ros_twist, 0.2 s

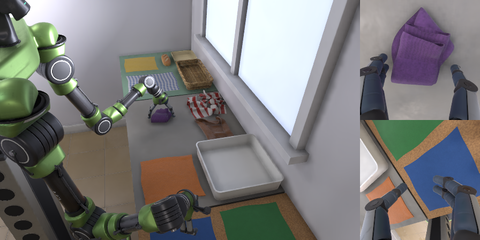R 506 -332 153, 32 12 -94, -47 -84 -27, 53, tips 0 -35 145, 12 35 146, -12 34 146. L 534 465 29, 0 0 -100, 97 -23 0, 126, tips 0 74 146, 12 -73 147, -12 -73 147. Base. Camera 338 -842 975, 19 78 -60, 97 -24 -1

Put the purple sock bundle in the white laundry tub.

right_twist: {linear: {x: 0.000, y: 0.000, z: 0.000}, angular: {x: 0.00, y: 0.00, z: 0.00}}
right_gripper: {position: 0.053}
right_thumb: {thumb_x: 0.000, thumb_y: 0.000, thumb_z: 0.000}
right_index: {index_x: 0.000, index_y: 0.000, index_z: 0.000}
right_middle: {middle_x: 0.000, middle_y: 0.000, middle_z: 0.000}
left_twist: {linear: {x: -0.002, y: 0.003, z: -0.019}, angular: {x: 0.00, y: 0.00, z: 0.00}}
left_gripper: {position: 0.126}
left_thumb: {thumb_x: 0.000, thumb_y: 0.000, thumb_z: 0.000}
left_index: {index_x: 0.000, index_y: 0.000, index_z: 0.000}
left_middle: {middle_x: 0.000, middle_y: 0.000, middle_z: 0.000}
cmd_vel: {linear: {x: 0.000, y: 0.000}, angular: {z: 0.00}}
